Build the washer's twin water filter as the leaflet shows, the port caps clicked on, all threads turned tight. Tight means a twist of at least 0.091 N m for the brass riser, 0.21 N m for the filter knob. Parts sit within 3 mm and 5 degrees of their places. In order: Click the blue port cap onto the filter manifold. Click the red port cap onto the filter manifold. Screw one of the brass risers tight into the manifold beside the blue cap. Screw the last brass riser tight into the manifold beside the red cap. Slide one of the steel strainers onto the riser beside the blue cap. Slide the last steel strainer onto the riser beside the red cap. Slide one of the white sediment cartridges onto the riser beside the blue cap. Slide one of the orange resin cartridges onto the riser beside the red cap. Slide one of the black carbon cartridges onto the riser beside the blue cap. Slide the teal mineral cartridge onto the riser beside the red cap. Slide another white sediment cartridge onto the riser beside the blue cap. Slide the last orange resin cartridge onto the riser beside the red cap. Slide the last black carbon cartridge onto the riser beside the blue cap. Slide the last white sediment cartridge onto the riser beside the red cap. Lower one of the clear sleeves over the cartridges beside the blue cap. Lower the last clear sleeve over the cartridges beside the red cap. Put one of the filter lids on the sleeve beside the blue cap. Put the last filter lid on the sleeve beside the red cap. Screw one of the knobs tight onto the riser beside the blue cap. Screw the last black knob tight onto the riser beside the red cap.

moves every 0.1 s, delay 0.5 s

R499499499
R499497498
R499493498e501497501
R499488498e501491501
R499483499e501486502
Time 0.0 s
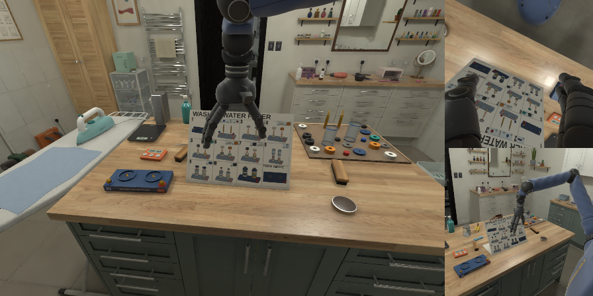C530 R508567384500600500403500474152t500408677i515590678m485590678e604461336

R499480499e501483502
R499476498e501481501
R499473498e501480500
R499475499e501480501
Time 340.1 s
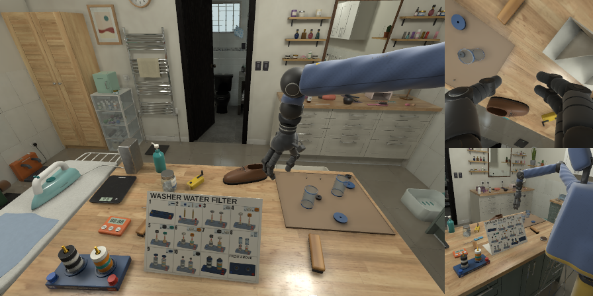C530 R561623414499600499411499454067t500454676i515544678m485544678e638506343

R546532517e506518501
R538536514e504522504
R523532509e505527504
R510526503e506530503
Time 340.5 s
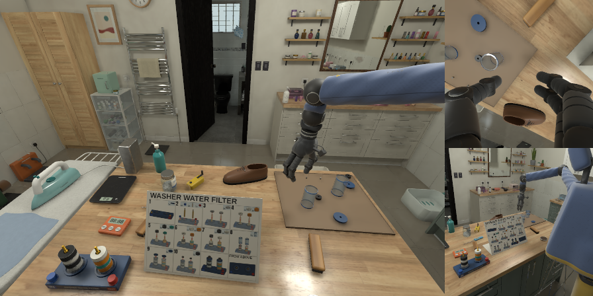C530 R586634423499600499412499453067t500454676i515544678m485544678e646514339

R502514500e505525502
R499503500e502515502
hold
hold
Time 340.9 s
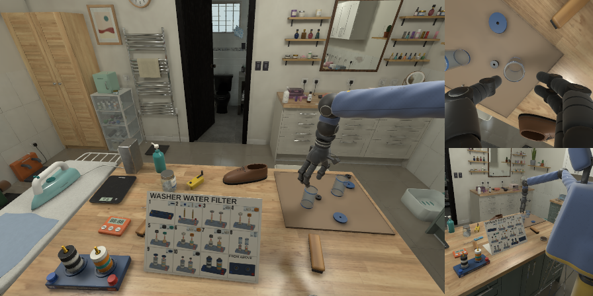C530 R603649430499600499412499452067t500454676i515544678m485544678e649523340

hold
hold
hold
hold
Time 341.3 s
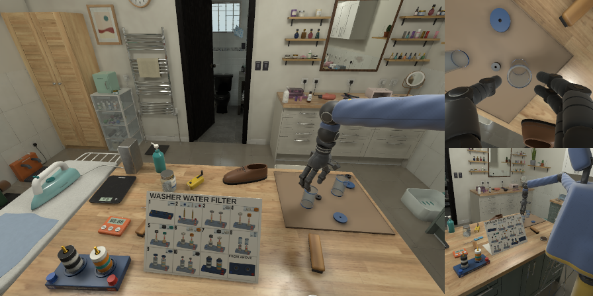C530 R603653430500600500412500453067t500454676i515544678m485544678e651530340

R498498498
hold
R499498498
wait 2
R501506499
R502515499e500516504
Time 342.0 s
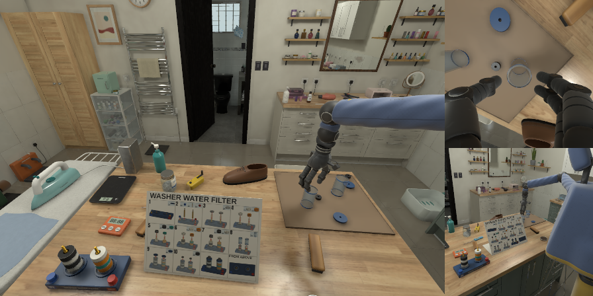C530 R603653430500600500412500453067t500454676i515544678m485544678e651529340

R501520499e501523504
R500521498e499517504
R499517498e497511505
R498509499
R499503498
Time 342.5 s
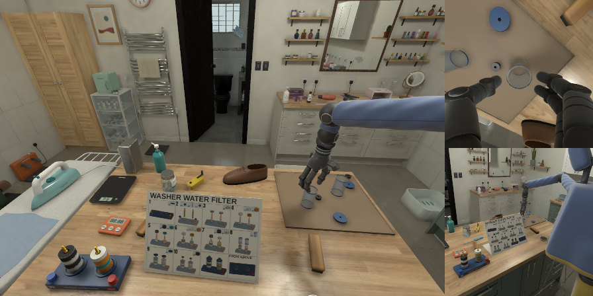C530 R604657431500600500412500453067t500454676i515544678m485544678e651532340

R499500498
hold
Rt500504500i500496500m500496500
Rt500505500i500495500m500495500
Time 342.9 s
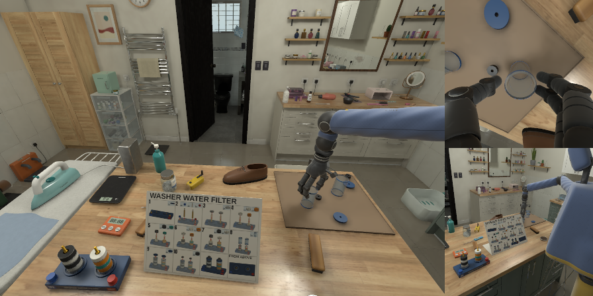C530 R604665430500600500412500453067t500454676i515544678m485544678e651537341

Rt500505500i500495500m500495500
Rt500505500i500495500m500495500
Rt500505500i500495500m500494500
Rt500505500i500495500m500494500
Rt500499500i500495500m500500499
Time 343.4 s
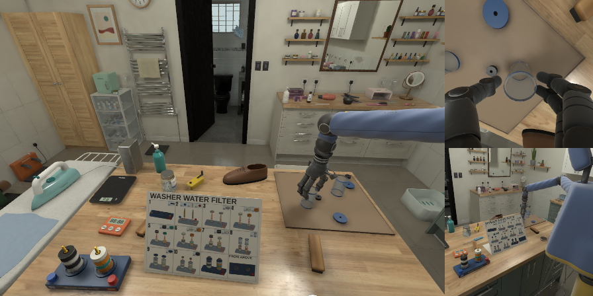C530 R604666430500600500412500453064t500456677i515543678m485542678e651538341

Rt500503499i500498499m500497499
Rt500507499i500497499m500495499
Rt500512498i500495499m500492499
Ri500493499
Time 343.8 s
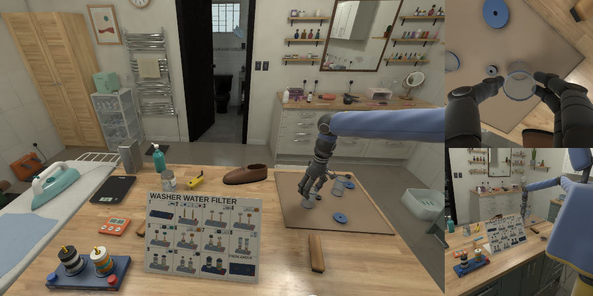C530 R604666430500600500412500453053t500461677i515537678m485537679e651538341

Ri500492498m500491498
Rm500490498
hold
Ri500493499
R499496499
R496489499
R490481499
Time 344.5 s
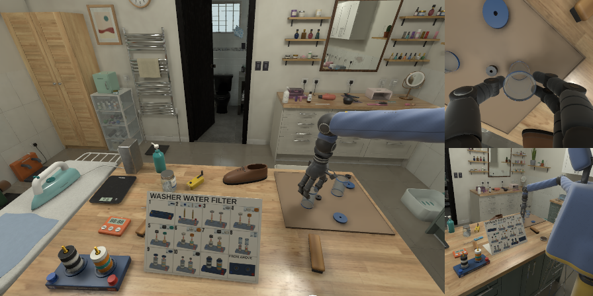C530 R604666430500600500412500453051t500463677i515536678m485536678e651538341

R473480500
R454484502e478493520
R441487504e470491526
R436489504500499500500e466492528
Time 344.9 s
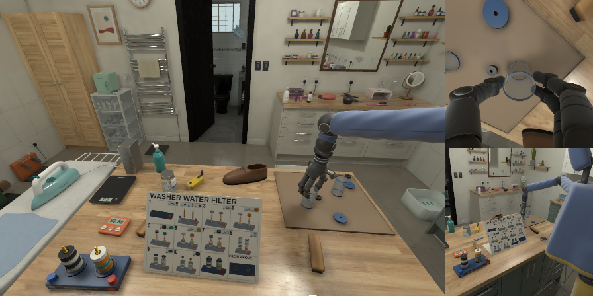C530 R603664430500600500412500453051t500462677i515536678m485536678e651537341

R435489503
R435489503
R436490502e461497527
R436490503e460495525
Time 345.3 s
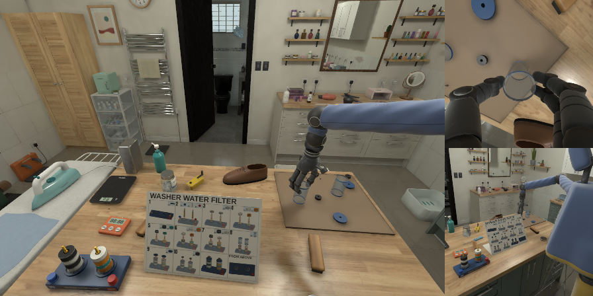C530 R586657432500600500412500453051t500462677i515536678m485536678e643533348

R436489503e457497525
R435489503e455498524
R435489503e452498523
R436490503e452500521
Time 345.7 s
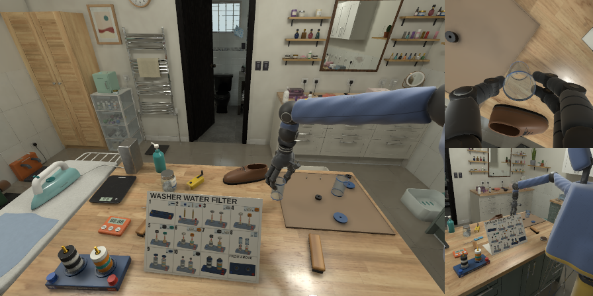C530 R558653433500600500412500452051t500462677i515536678m485536678e628530359

R436489502500499501500e451500519
R436489501e450499517
R436489499e449500515
R435489497e449501513
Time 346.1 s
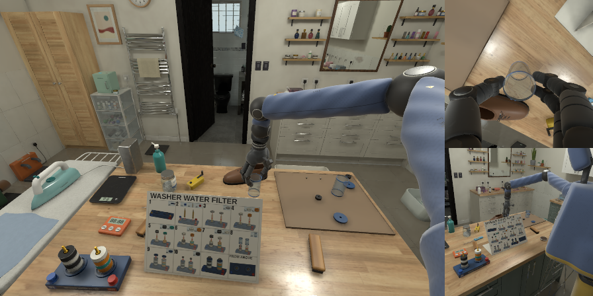C531 R530649435500600500412500452051t500462677i515536678m485536678e608527369

R435489494e448501511
R436489492e447501509
R437490490e445490504
R437489488e442486501
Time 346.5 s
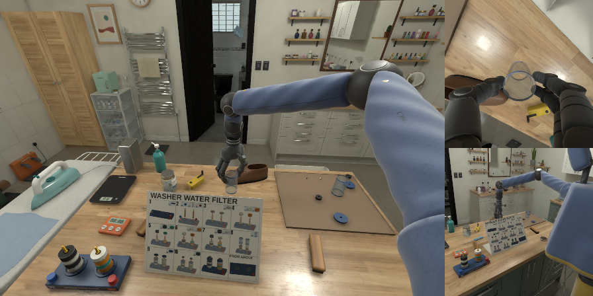C531 R502645436500600500413500451051t500462677i515536678m485536678e586526376

R437488484e446493500
R439489481e450499499
R440489478
R441488475500499500500
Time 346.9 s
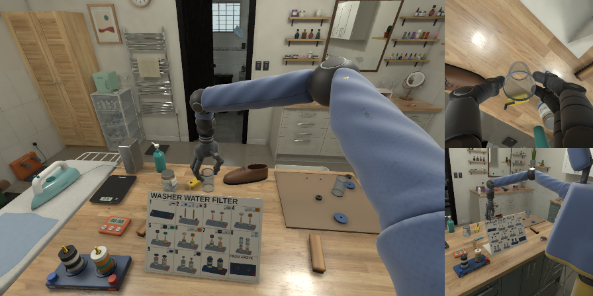C531 R474642433500600500413500451051t500462677i515536678m485536678e562523379

R442489471e451496492
R442489468e450486487
R446489464e455489487
R449490459e461498489
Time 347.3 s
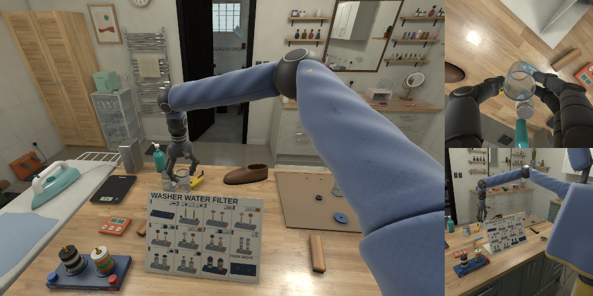C531 R447637425500600500413500451051t500462677i515536678m485536678e540520378

R452490457500500501500e464501490
R454491454e465501489
R457491452e464495486
R458491450e462487481
